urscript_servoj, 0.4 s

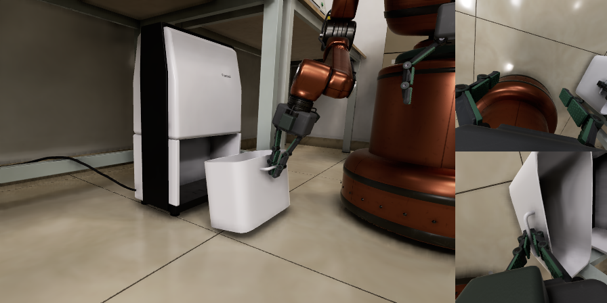R joints 1 12 -17 84 -11 -70 25, 359 -372 162, -1 -31 -95, -1 -95 31, 7. L joints 5 -5 -48 108 -14 -102 45, 353 -9 351, 0 0 -100, 0 -100 0, 138. Torso joints 121. Camera 1029 -55 335, -80 -58 -17, -59 81 3
servoj([0.0154, 0.2159, -0.3011, 1.4625, -0.1962, -1.2271, 0.4369]) # right
rq_move(243) # right
servoj([0.0935, -0.0836, -0.8295, 1.8857, -0.2373, -1.7875, 0.7837]) # left
rq_move(0) # left
set_torso([0.121])

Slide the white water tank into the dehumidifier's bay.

servoj([0.0237, 0.2130, -0.2859, 1.4340, -0.0743, -1.1507, 0.3829]) # right
rq_move(255) # right
